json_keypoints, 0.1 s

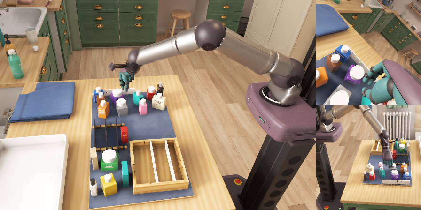R 640 -322 118, 1 6 -100, 26 -96 -6, 10, tips 15 34 124, 23 58 125, 6 59 125, -10 41 66, -22 39 59. Base. Camera 707 745 872, -17 -76 -63, -98 17 6
{"arm": {"points": [639.8, -330.1, 238.2, 636.6, -308.2, 119.4, 644.3, -336.6, 117.6], "thumb": [14.7, 34.3, 124.2], "index": [23.3, 58.4, 125.4], "middle": [6.3, 59.3, 125.1], "ring": [-9.9, 40.5, 66.2], "little": [-21.7, 39.1, 59.2]}, "base": [0.0, 0.0, 0.000]}

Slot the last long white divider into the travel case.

{"arm": {"points": [651.4, -397.9, 238.3, 650.2, -373.6, 119.8, 652.6, -403.0, 117.5], "thumb": [14.8, 34.2, 124.2], "index": [23.3, 58.3, 125.4], "middle": [6.3, 59.1, 125.0], "ring": [-9.9, 40.5, 65.5], "little": [-21.5, 39.1, 59.3]}, "base": [-0.1, -0.2, 0.000]}
